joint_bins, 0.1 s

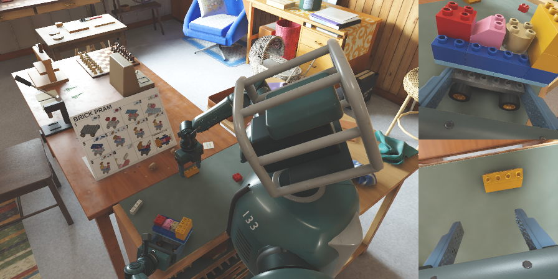R joints 39 87 -72 96 -96 57 -124, 327 -510 90, 0 1 -100, -71 -70 -1, 75. L joints 43 -3 -81 46 122 -50 80, 368 -193 39, -31 -85 -44, -94 34 1, 95. Torso joints 460. Base. Camera 169 450 1055, 6 -77 -64, -100 -7 -1

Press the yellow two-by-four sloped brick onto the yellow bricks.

126 124 128 113 134 126 118 173 128 128 128 128 128 128 128 192 128 128 128 128
